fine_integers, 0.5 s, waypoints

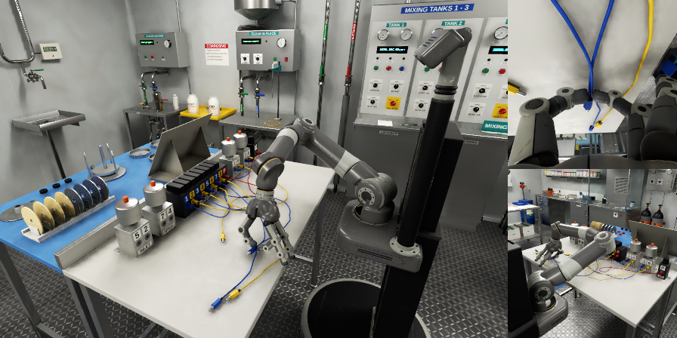R 382 374 19, -1 34 -94, -100 7 4, 4, tips 0 -18 157, 30 112 167, 0 9 161, -30 112 167. Base. Camera 48 1048 668, 41 -81 -42, -90 -45 -2
38168,37390,1865,-19588,21252,3852,382,0,-1771,15745,3034,11168,16721,0,941,16051,-3034,11168,16721,0,0,0

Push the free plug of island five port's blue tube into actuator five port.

39735,38651,5459,-18730,21850,4161,0,0,-1502,15649,3034,10552,17055,0,487,15785,-3034,10552,17055,1,0,-1
